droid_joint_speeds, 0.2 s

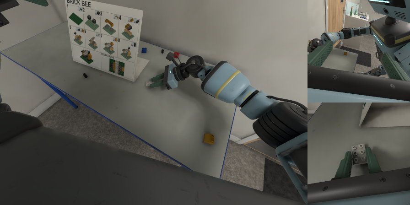R joints 102 8 -81 60 -61 51 -67, 583 120 26, -11 83 -55, 99 13 0, 31. L joints 65 52 16 105 -33 95 -36, 377 323 370, -13 -99 -7, -99 13 0, 110. Torso joints 314. Base. Camera 210 18 451, 52 14 -84, 26 -97 0

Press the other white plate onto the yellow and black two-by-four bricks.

[0.24, 0.38, -0.07, 0.71, -0.15, -0.27, 0.66, 1.00, 0.01, 0.00, -0.01, 0.01, 0.00, -0.01, 0.00, 0.00, 0.000, 0.000, 0.000, 0.00]
